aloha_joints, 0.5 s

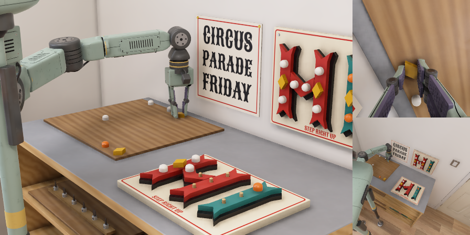R joints -13 95 88 64 86 94 86, 837 -209 30, 0 0 -100, -68 73 0, 22. Torso joints 615. Base. Camera -750 -963 556, 86 42 -30, 43 -90 -1
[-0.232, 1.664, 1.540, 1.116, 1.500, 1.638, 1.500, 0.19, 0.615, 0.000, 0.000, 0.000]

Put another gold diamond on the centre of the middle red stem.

[-0.226, 1.728, 1.503, 1.126, 1.458, 1.697, 1.459, 0.11, 0.615, 0.000, 0.000, 0.000]
